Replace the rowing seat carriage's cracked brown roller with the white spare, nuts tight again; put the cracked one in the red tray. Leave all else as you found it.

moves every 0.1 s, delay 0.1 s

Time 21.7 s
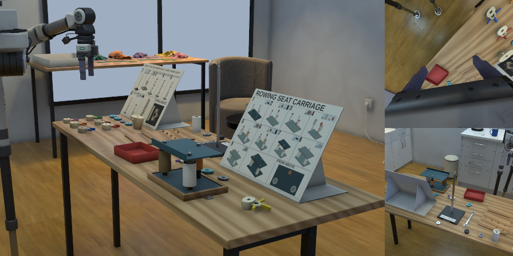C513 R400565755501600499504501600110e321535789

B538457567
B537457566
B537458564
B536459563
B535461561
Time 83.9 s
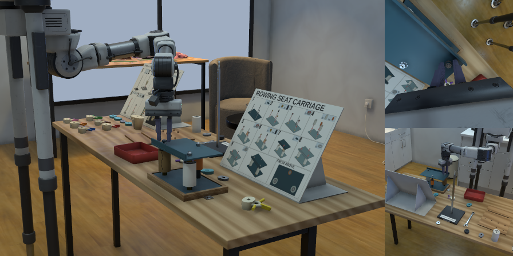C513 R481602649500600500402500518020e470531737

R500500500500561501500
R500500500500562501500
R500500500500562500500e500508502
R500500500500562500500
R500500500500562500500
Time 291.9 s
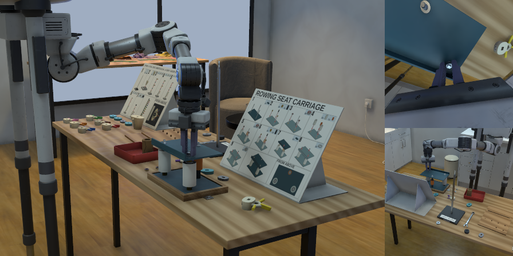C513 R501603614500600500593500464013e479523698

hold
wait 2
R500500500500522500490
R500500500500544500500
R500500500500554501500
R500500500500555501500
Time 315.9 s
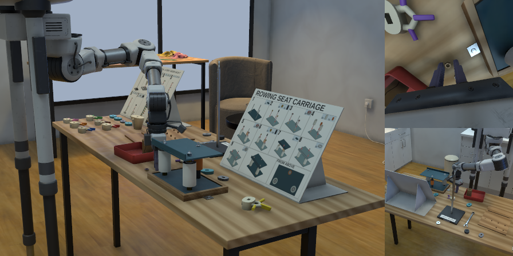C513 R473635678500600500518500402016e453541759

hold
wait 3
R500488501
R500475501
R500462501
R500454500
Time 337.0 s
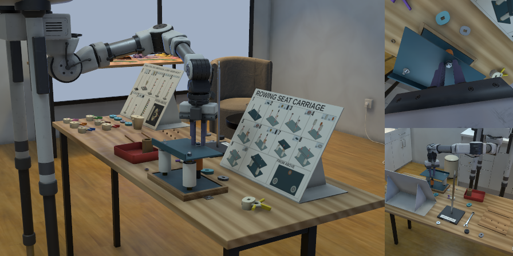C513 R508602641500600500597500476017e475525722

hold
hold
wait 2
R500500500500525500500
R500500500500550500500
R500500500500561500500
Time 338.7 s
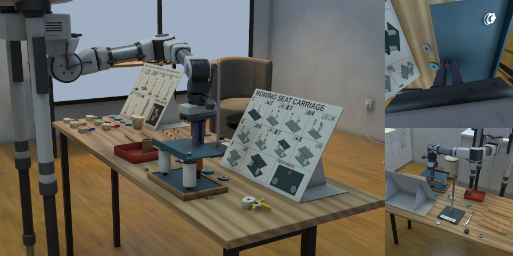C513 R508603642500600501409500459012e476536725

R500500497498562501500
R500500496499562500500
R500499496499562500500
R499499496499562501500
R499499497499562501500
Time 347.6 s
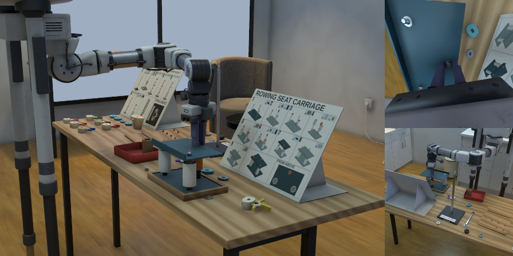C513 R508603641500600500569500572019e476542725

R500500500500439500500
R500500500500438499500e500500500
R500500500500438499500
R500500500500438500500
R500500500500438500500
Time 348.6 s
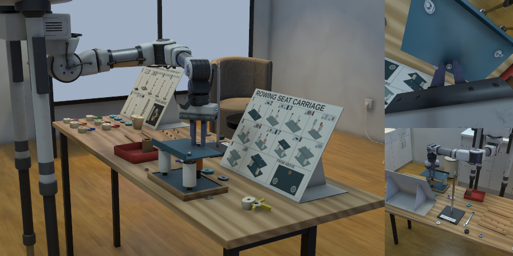C513 R508603641500600500402500519019e476538725

R500500500500438500500
R500500500500438500500
R500500501500438500500
R500500500500439499500
R500500500500439499500
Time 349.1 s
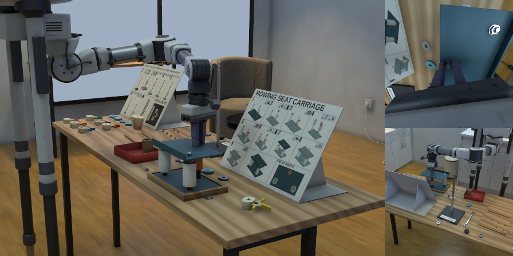C513 R508603641500600500450500413019e476534724

R499500500501438500500
R500500500500438500500
R500500500500438500500
R500500500500438500500
R500500500501440500500e499492498
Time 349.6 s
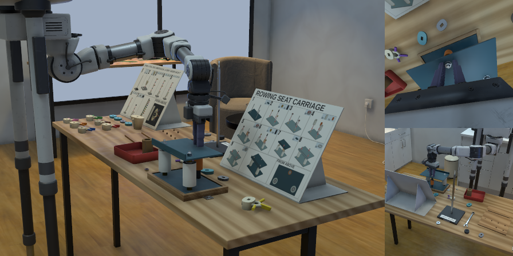C513 R508603641500600500547500411019e475530724

R500500500501447499500
R500500500501457499489
R500500500500475500500
R500500500
hold
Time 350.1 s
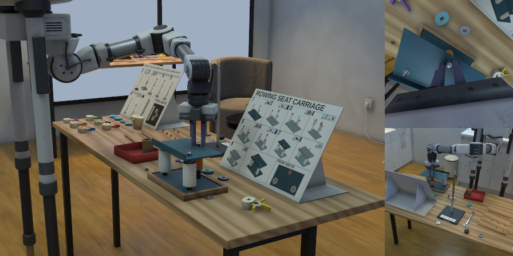C513 R508603641500600500597500476013e475526722

R500500500500500500500
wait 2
R500500500500524500490
R500500500500549500500
R500500500500560500500
R501500500500560501500
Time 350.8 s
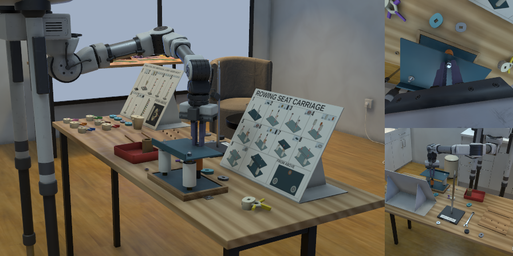C513 R508603641500600500584500445012e475528723

R501500500499560501500
R501500499499560500500
R501500499499561500500e501510502
R501500499499558500500
R501500498499544500500
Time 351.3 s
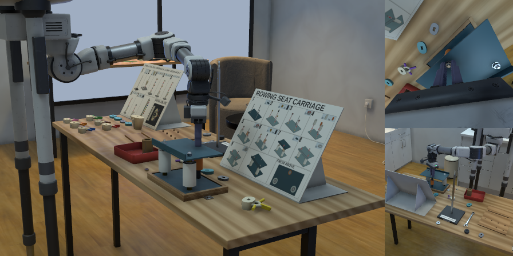C513 R508603641500600500490500401012e476532724

R501500498499530500500
R501500498499522500500
R501500498499520500500
R501500497499520500500
R501500497499523500500
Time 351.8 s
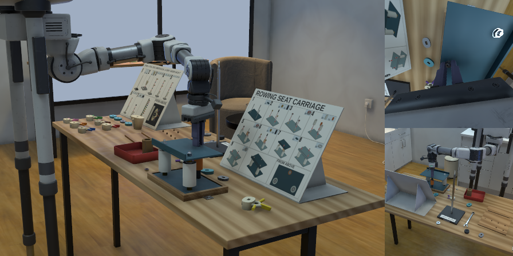C513 R508603642500600501434500425012e476535724

R501500497499536500500
R501500497499551500500
R501500497499559500500
R500500497499557501500
R500500497499540501500
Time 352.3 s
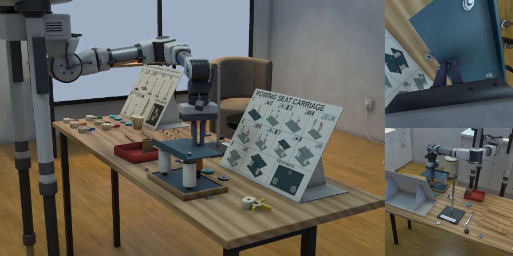C513 R508603642500600501401501485012e476536725

R500500497499522501500
R500500497498512500500
R500500497499510500500
R499500497499510500500
R499500497499511500500
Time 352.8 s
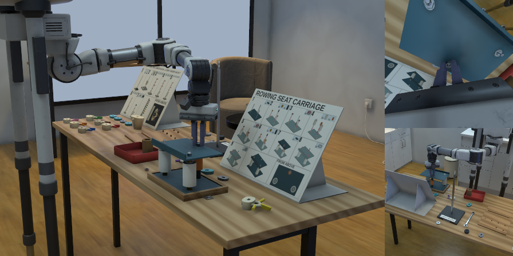C513 R508603642500600501405500532012e476537725

R499500497499513500500
R499500497499515501500
R499500497499516501500e501506499
R499500497499517500500
R499500497499517500500
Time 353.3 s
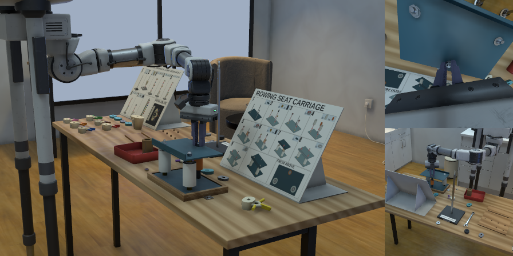C513 R508603642500600501415500552012e476538725

R499500497499517501500
R499500497499516501500
R499500497499516500500
R499500497499512500500
R499500497499508501500
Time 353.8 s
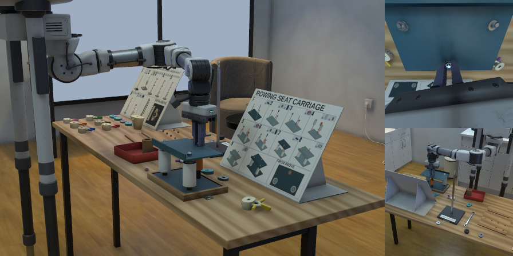C513 R508603642501600501436500577012e476539725

R499500497499506501500
R499500497499505500500
R499500497499505500500
R499500497499506500500
R499500497499510500500
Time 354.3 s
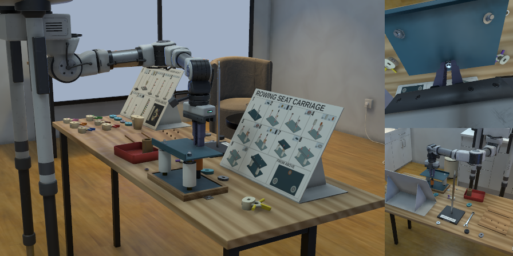C513 R508603642500600501445500584012e476540725

R499500497499514501500
R499499497499512501500
R500500500500497500500
hold
hold
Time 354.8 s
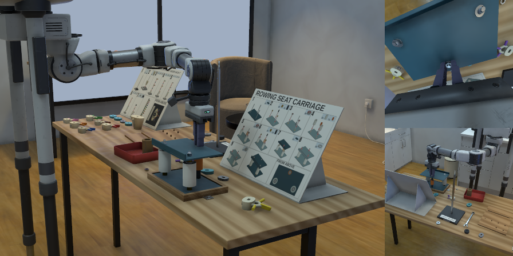C513 R508603642500600501456500590012e476540725

hold
hold
R500500499500499500510
hold
hold
R500500500
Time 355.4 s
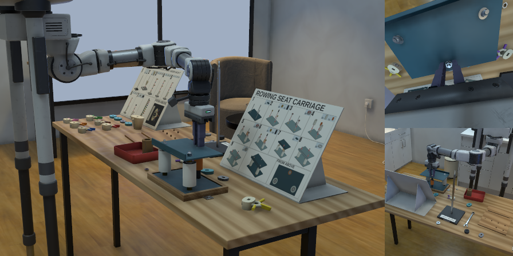C513 R508603641500600501452500588022e476540725

R500497501
R499487501
R494478504499498500500
R481481514499491500500
R468488524500484500500
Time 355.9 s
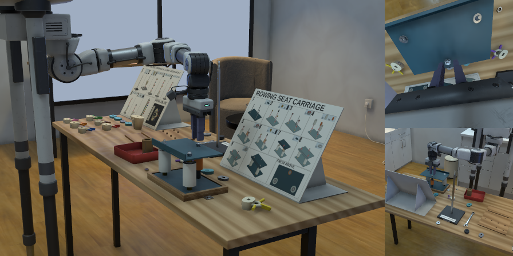C513 R506597643500600500450501587022e476537726

R461495529500481500500
R459498530500480500503
R458500530500480500500
R458501530500480500500
R458502531500479501500
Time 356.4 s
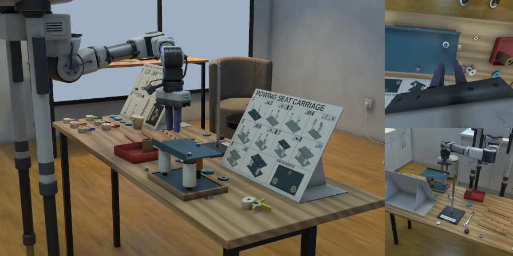C513 R484595659501600500421501562025e463532747

R459505530500479501500
R462514527500479501500
R467525524500482500500
R476536517500489501500e486518516
R486544509e497525506
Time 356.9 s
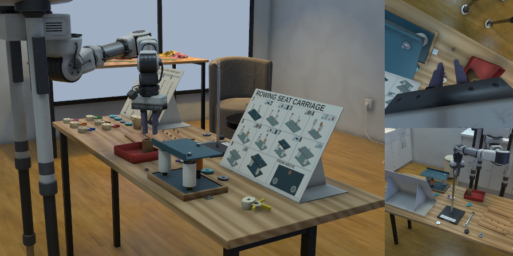C513 R466605672501600500406501533025e450534760

R494548503
R498545500
R499535499
R500523500
R500511500
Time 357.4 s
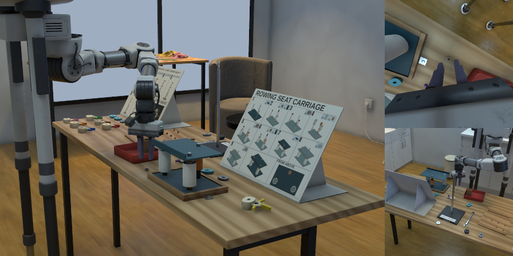C513 R464626673500600500406500533025e453545760

hold
R500500500
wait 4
R500507500
R500514500500499500500
R500515499
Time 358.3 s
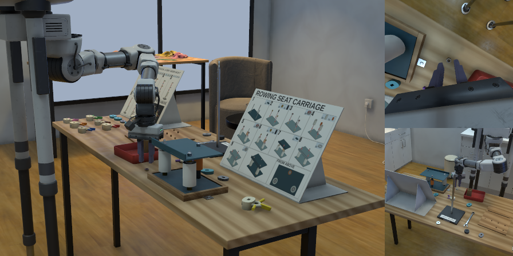C513 R464628673500600500406500533025e453546759

R500512499
R500510500
R500508500
hold
R500502500
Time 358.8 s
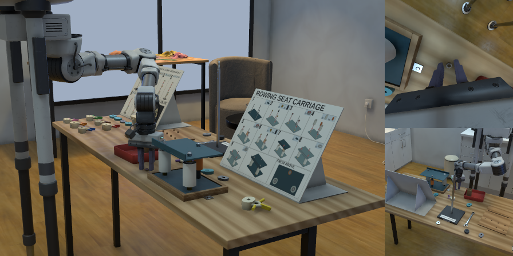C513 R464635673500600500405500532025e454550759

hold
R500500500500499500481
hold
hold
hold
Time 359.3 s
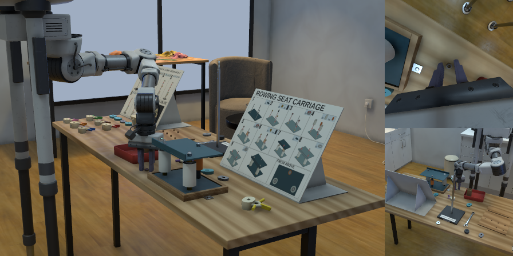C513 R464635673500600500405500531020e454550759

hold
hold
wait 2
R500487500
R500473500
R500459501
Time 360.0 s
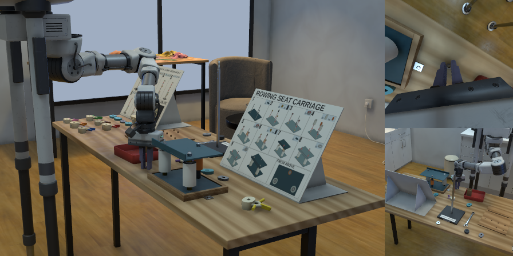C513 R464631673500600500405500531012e454549759

R500452501e493474504
R501448500e493473503
R502449497500499500500e496475499
R506455491500494500500
R510464487500485500500
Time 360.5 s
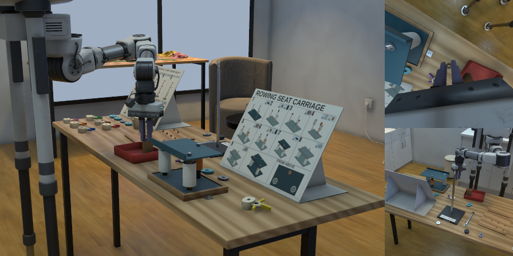C513 R465603671501600500404501528012e451534760

R511476486500470500500
R509487487500457500500
R508493487500451500500
R509494487500450500500
R510496486500450500500
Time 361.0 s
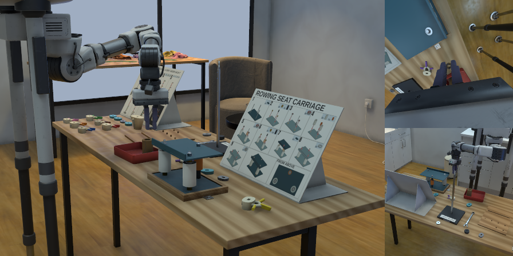C513 R469596665500600500406500465012e455527754

R510497485500451499500
R511499484500451499500
R511500483500450500500
R512500483500450500500
R512500482500450499500e513503485
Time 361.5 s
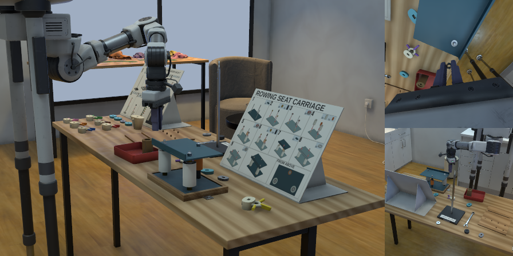C513 R475595657500600500470500405012e461520745

R512500483500451499500e514510485
R511500484500454499500
R509500488500465500500
R505500491500476500500
R502500495500488500500
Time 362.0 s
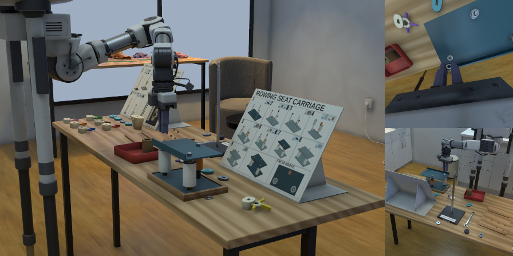C513 R480595649500600500544500410012e466519736

R501500499500496499500
hold
hold
hold
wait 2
R502508500
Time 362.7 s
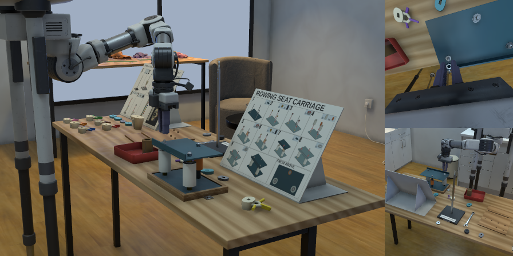C513 R481595648501600500550500413012e467518735

R503516501
R502516501
R500511500
R499508500
R500507500
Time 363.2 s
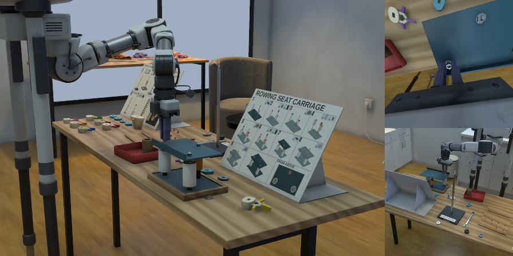C513 R482600648501600500550500413012e468521735

R500508500
hold
hold
hold
R500502501
